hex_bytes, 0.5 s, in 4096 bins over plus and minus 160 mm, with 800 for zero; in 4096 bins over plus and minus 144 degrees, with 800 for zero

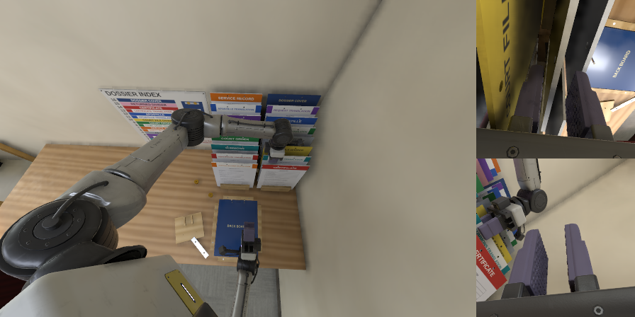R 42 647 49, 3 -71 71, -3 -71 -71, 20. L 158 639 346, -1 100 -7, -4 -7 -100, 24. Base. Head 42 62. Camera 951, 0 88 47, 100 0 0

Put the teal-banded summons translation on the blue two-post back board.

800800800800800800C99800800800800800800FF8800800800800800
